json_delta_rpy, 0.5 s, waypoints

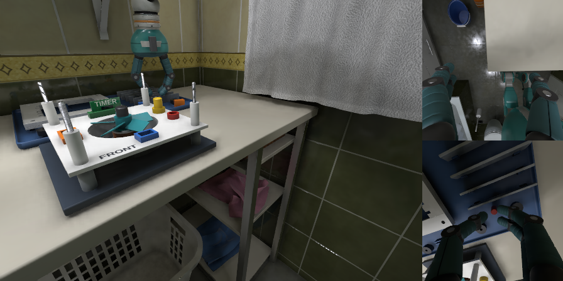R 673 -288 791, 6 -2 -100, -23 -97 1, 16, tips 0 -17 145, 12 16 146, -12 16 146. L 382 269 904, 0 0 -100, 0 -100 0, 126, tips 0 75 145, 12 -74 147, -12 -74 147. Base. Head -40 26. Camera 160 -59 897, 69 -58 -44, -64 -77 0

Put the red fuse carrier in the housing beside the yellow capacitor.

{"right": {"position": {"x": 1.4, "y": 0.1, "z": -21.6}, "thumb": {"thumb_x": 0.0, "thumb_y": -0.1, "thumb_z": 0.0}, "index": {"index_x": 0.0, "index_y": 0.1, "index_z": 0.0}, "middle": {"middle_x": 0.0, "middle_y": 0.1, "middle_z": 0.0}}}
